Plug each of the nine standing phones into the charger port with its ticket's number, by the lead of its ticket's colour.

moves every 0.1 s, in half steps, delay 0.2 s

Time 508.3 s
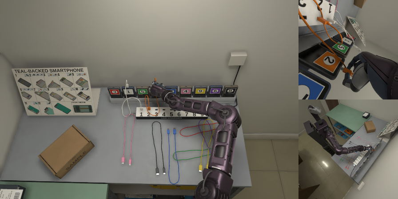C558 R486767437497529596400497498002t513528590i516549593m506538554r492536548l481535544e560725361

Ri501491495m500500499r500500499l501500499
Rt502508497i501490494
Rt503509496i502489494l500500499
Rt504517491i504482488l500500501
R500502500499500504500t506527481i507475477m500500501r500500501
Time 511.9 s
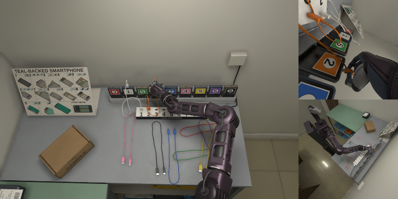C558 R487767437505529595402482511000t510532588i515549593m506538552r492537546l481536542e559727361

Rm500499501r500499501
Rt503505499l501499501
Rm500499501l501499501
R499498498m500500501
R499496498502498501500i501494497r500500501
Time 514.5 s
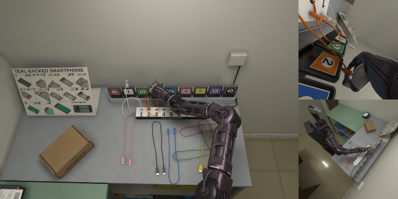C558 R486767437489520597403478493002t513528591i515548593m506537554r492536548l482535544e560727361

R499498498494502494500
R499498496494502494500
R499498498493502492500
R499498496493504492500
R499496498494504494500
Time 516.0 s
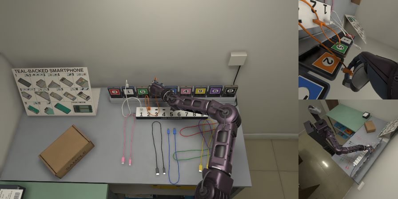C558 R486766437501537593400495503002t513528591i515548593m506537554r492536548l482535544e560724361

hold
hold
R498502499498500499500
R498506499496500499500
R499508498
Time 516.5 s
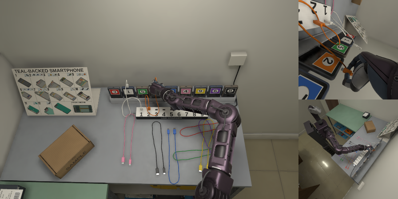C558 R486766437502539592400497504002t513528591i515548593m506537554r492536548l482535544e560723361

R501506498
hold
Rt502507497i502492496
Rm500500499r500500499l500500499
Rt502508497i502491495
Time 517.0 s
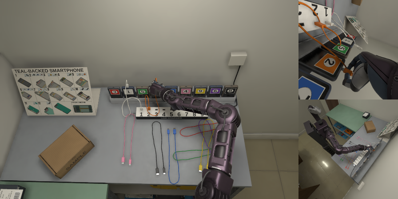C558 R486767437502540592400497504002t513528591i515549593m506537554r492536548l482535544e559723361

Rt502509496i501490494
R499502498499500498500t502510496i501489494
Rt504517491i504482488m500500501l501500501
Rt506527481i507475478r500500501
R500504500501500502500t507531474i508472470r499500500
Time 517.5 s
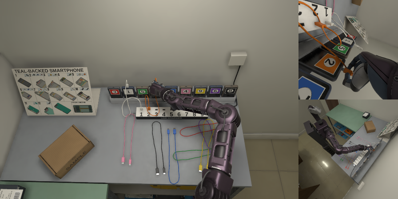C558 R486767437502541591400497504002t513529590i515548593m506537553r492536548l481535543e559723361

R502508499500500506500i508472471m500500499l500500499
R502510499500500508500
R501510498500500508500t509528475i508471473
R499510498500500506500
hold
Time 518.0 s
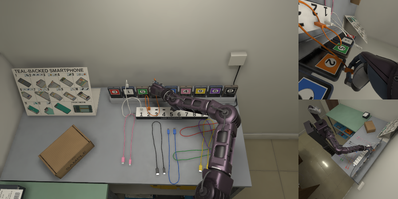C558 R487768437501540592400493504000t511533589i515550591m506537553r491536548l482535543e560724361

R498510499
hold
hold
R498508499499506502500
R498508501499514504500
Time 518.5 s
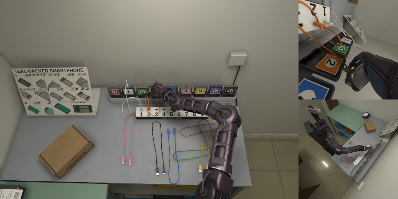C558 R487768437500540592400491504000t510533589i515551591m506537553r491536548l482535543e560724361

R496508501500518506500
R496508501500518506500
R496510499500518506500
R498510499499518502500
R498512499500514500500
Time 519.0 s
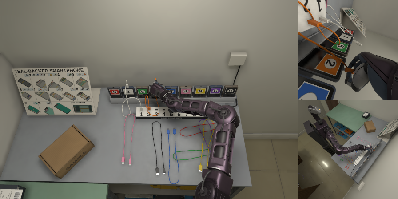C558 R487768437509540591402486515000t510533589i515551591m506537553r491536548l482535543e558725361

R496512499
R496512499499490498500
R498512499499476498500
hold
R498512499499494498500
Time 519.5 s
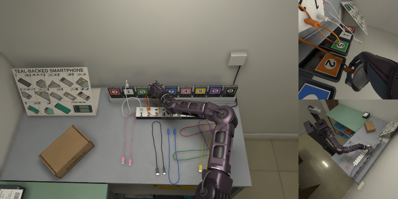C558 R487769437511540591403485519000t510533589i515551591m506537553r491536548l482535543e557727362

R498512501499502498500
hold
hold
R496512501499506498500
R496512501499514498500
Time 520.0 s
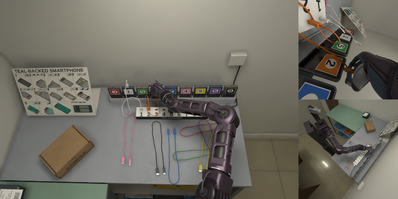C558 R487769437507540591402485514000t510534588i515552591m506537553r491536548l482535543e558725361

R496512499499518498500
R496514499499518498500
R496514499500514500500
hold
R498514501499490498500
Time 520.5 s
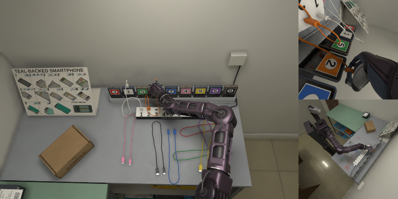C558 R487769437518540590404485525000t510534588i515552591m506537553r491536548l482535543e556727362

R498514501499476498500
hold
R499514498498494499500
hold
R498514501
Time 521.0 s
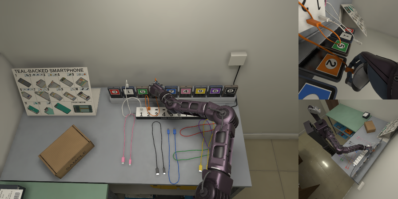C558 R487769437510540591403485518000t510534588i515552591m506537553r491536548l482535543e558726362

hold
hold
R496514501499508498500
R496514501499514498500
R496516501499514498500t510525478r500501499
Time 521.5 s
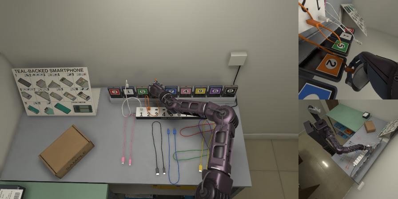C558 R487769437511541591403485518000t510534588i515552591m506537553r491536548l482535543e558726362

R498516499499506498500
R498514501499488498500
R498514501499476498500
hold
R498516501499494496500
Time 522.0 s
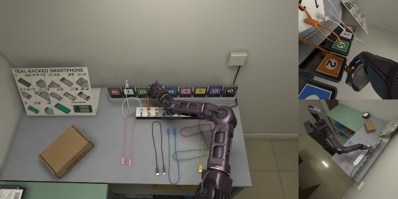C558 R487769437513540591403485521000t509534588i515552591m506537553r491537547l482535543e556727362

R498516501499502496500
hold
hold
R498516501499506504500
R498516501500512508500
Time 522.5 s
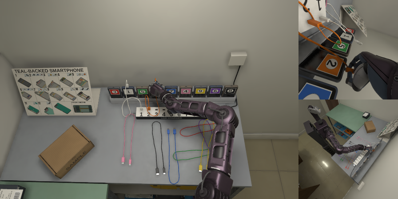C558 R487769437510540591403485517000t509534588i515552591m506537553r491537547l482535543e558726362

R498516501500512506500
R496516501
R496516501500490500500
R498516501500476500500
R498516501499480498500
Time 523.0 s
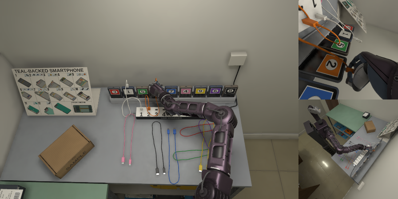C558 R488769437514541590405481523000t508534588i515552590m506537553r491537547l482535543e557727362

R498516501499494496500
R496516501499502496500
hold
hold
hold
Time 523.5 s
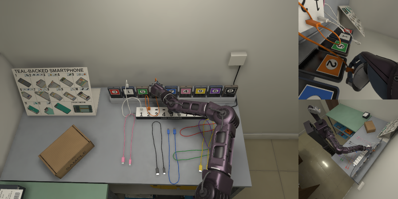C558 R487770437506540591403481515000t508535588i515552591m506537553r491537547l482535543e558726362

R498510499t510522482i507469478m500501499l500501500
R498504499t509519486i506472482
R498500501500500500500t509515490i505475487r500500499l500501499
R498494501t508511493i504479490
R500490500t507510494i503482492
R502490499t505511494i503484492l500499501
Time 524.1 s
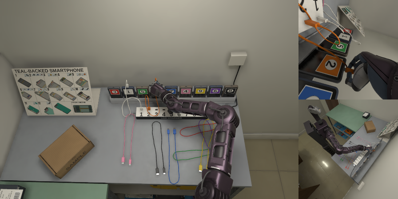C558 R487769437506541591403481515000t509533589i515551591m506538552r491537547l481536542e558725361

R501492498t504511494i503486493
Rt503509495i502488494
Rt502506497i502492496
Rt501505498i501493497m500500501r500500501l501500500
Rt501505498m500499501
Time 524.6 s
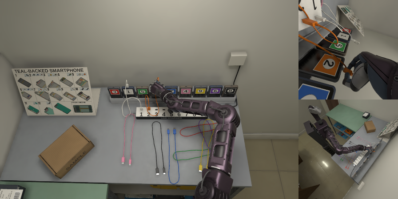C558 R487768437506541591403481515002t514529590i515548592m506538552r491537546l481535543e559725361

R499494498m500499502r500499501l501500501
R499492498501498498500r500499501
R498492499503496495500
R498494499502496493500
R497496497501496491500
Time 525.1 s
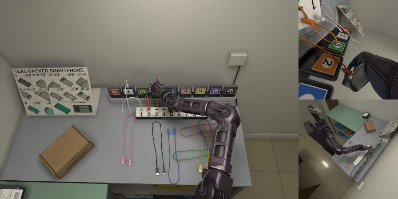C558 R487767437506540591403481514002t514528591i515548593m506537554r491536548l482535543e559724361

R499498496501496491500
R499500496503496491500
R497500497503496491500
R497500497501496491500
R497500497501496491500
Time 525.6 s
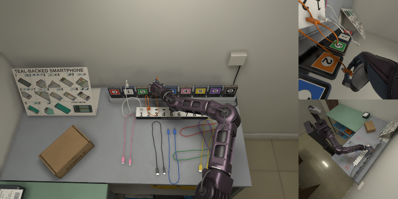C558 R487766437505538592401488511002t514528591i515548593m506537554r491536548l482535544e559724361

R498498499501496491500
R498498499503494491500
R497500497504494493500
R499500496502496493500
R499498496500498494500
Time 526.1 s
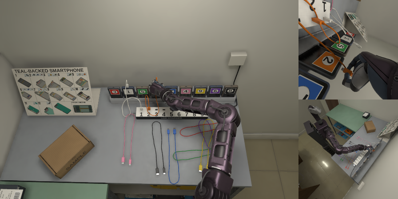C558 R486766437505536593400495507002t514528591i515548593m506537554r491536548l482535544e559723361

R499498498
hold
hold
hold
R497500497493494498500
R497502497488490493500
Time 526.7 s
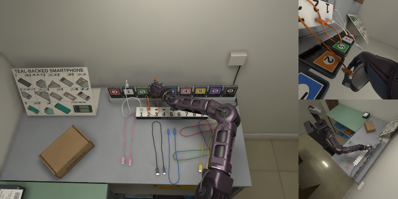C558 R486766437504536593400499505002t514528591i515548593m506537554r491536548l482535544e559723361

R497504497488492495500
R498504499
R498506499
R499506498
Rr500500501
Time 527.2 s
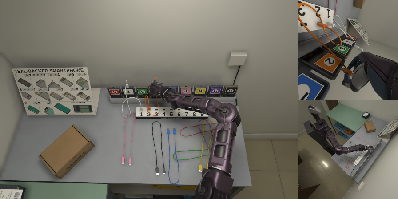C558 R486767437501541591400501500002t514528591i515548593m506537554r491536548l482535544e559722361

Rt502507498r500501500
Rt502507497i502491495m500500499
Rt502508497r500500499l500500499
Rt502509496i502490494r500500499
Rt503517491i503483488m500500501r500499500l501500500
